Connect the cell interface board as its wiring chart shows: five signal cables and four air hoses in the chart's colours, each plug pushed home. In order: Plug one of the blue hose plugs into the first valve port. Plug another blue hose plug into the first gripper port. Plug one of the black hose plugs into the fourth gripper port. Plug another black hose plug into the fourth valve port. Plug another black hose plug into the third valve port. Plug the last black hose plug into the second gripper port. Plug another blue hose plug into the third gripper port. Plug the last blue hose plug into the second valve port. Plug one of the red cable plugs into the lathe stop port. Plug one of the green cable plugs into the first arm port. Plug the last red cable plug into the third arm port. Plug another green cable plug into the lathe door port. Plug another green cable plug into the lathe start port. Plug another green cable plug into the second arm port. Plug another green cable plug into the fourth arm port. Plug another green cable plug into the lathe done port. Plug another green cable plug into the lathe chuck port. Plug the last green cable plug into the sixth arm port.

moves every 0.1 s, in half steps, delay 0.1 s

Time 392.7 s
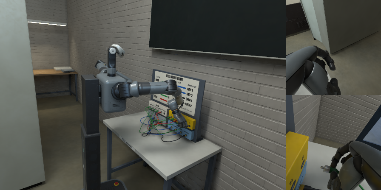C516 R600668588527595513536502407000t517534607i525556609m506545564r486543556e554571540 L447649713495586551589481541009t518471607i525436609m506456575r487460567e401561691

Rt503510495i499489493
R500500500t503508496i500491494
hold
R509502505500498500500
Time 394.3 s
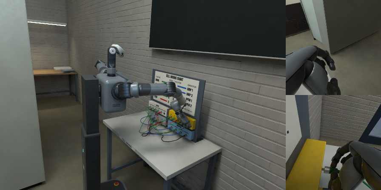C516 R609669595535591521533509406000t515534607i525555609m506545564r486543556e553576544 L447649713495586551589481541009t518471607i525436609m506456575r487460567e401561692

R503492503507504494500t507519490i499482487
hold
Rt505520489i498480487
hold
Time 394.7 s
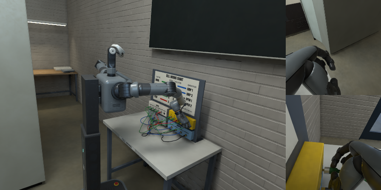C516 R609669595539589524531512406000t515534608i525556609m506545564r486543556e554575543 L447649713495586551589481541009t518471607i525436609m506456575r487460567e401561692

hold
Rt506521488i498480485
hold
R502494505
R507494509
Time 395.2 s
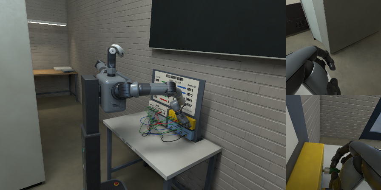C516 R609669595539589524531512406000t514535608i525555610m506545564r486543556e554575542 L447649712495586551589481541009t518471607i525436609m506456575r487460567e401561692

R510496512
R511496515
R512496518
R512496518
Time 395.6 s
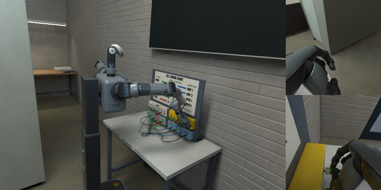C516 R610668595539589523530512405000t512535608i525555610m506545564r486543556e553576543 L447649712495586551589481540009t518471607i525436609m506456575r487460567e401561692

R509496516
hold
R508496514
hold
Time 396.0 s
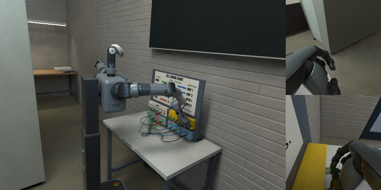C516 R611668596539589523530512405000t512535608i525556610m506545564r486543556e553576544 L447649712495586551589481540009t518471607i525436609m506456575r487460567e401561692

R507496516
R506496511
R502498507
R499498504
R496498500
R494500500
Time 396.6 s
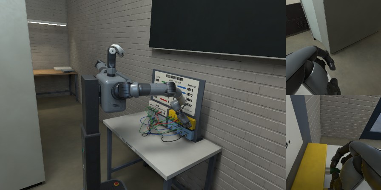C516 R611669596539589524530512405000t512535608i525556610m506545564r486543556e553576544 L447649712495586551589481541009t518471607i525436609m506456575r487460567e401561692

L500500500
R496498500 L500500500
hold
L500500500
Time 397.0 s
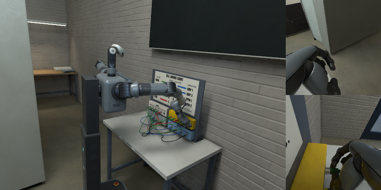C516 R611669596539589524531512406000t513535608i525555610m506545564r486543556e554575543 L447649713495586551589481541009t518471607i525436609m506456575r487460567e401561692

Rt508518489i499481486r500500501
Rt506509495i499491493m500499505r500499505
Rt504498498i500504497m500498508r500496507
Rt504494500i501508499m500500506r500499506
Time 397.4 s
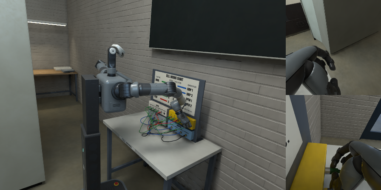C516 R611669596539589524531512406000t513535608i525556610m506544567r487542559e554575543 L447649713495586551589481541009t518471607i525436609m506456575r487460567e402561692

R496498499t504494500i501508499m500500506r500500506
Rm500500505r500500504
Ri500502500m500500503 L498500499
R502500501
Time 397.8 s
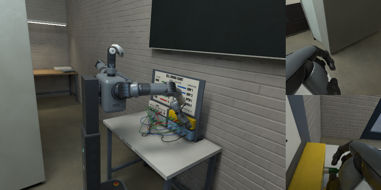C516 R610668595539589524531512406008t518529608i526564608m506544574r487540566e553575543 L447649713495586551589481541009t518471607i525436609m506456575r487460567e402561692

Rt499500500i500499501
Ri500499500
R498498499
R498496499
R498490499
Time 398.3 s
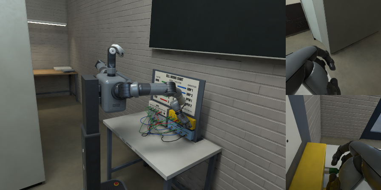C516 R610668596539589524531512406008t517529608i525563609m506544575r487540567e553575543 L447649713495586551589481541009t518471607i525436609m506456575r487460567e401561692

R493480495
R485468488
R477456482 L498498499
R464450471 L498498499
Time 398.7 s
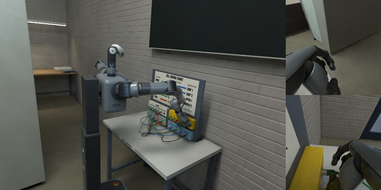C516 R609664594539589524531512406008t517529608i525563609m506544575r487540567e554572540 L447649713495586551589481541009t518471607i525436609m506456575r487460567e401561692

R447452458
R440458445
R443462435
R449468427e482458431
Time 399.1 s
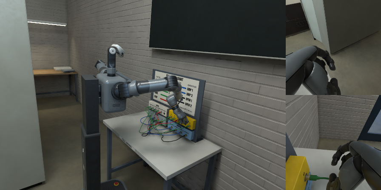C516 R598654586540588524531512406008t517529608i525563609m506544575r487540567e552562529 L447649713495586551589481541009t518471607i525436609m506456575r487460567e401561692

R456472419
R464476415
R467480412
R470482411
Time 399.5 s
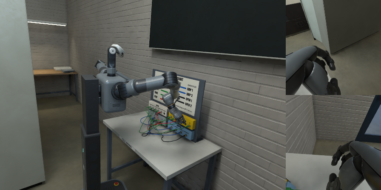C516 R588648569540588525531513406008t517529608i525563609m506544575r487540567e547554512 L447649713495586551589481541009t518471607i525436609m506456575r487460567e401561692

R472482410
R474484417498500499500
R478488434
R486492458
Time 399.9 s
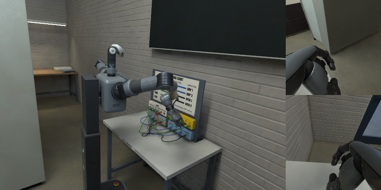C516 R582644550539589525531512406008t517529608i525563609m506544575r487540567e537552492 L447649713495586551589481541009t518471607i525436609m506456575r487460567e401561692

R494496483
hold
hold
hold
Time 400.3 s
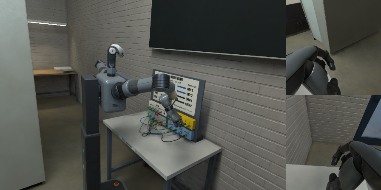C516 R579643545540589524531512406008t517529608i525563609m506544575r487540567e532553486 L447649713495586551589481541009t518471607i525436609m506456575r487460567e401561692

hold
hold
hold
hold
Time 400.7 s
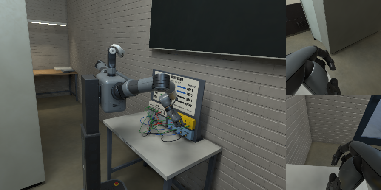C516 R580643545540589524531512406008t517529608i525563609m506544575r487540567e532553486 L447649713495586551589481541009t518471607i525436609m506456575r487460567e401561692

hold
hold
hold
hold
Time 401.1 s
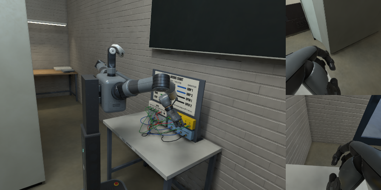C516 R580643545540589524531512406008t517529608i525563609m506544575r487540567e532553486 L447649713495586551589481541009t518471607i525436609m506456575r487460567e401561692

hold
hold
hold
hold
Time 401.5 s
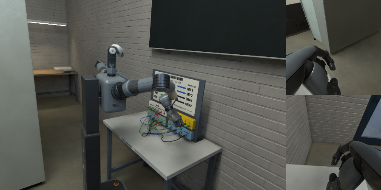C516 R580643545540589524531512406008t517529608i525563609m506544575r487540567e532553486 L447649713495586551589481541009t518471607i525436609m506456575r487460567e401561692

done
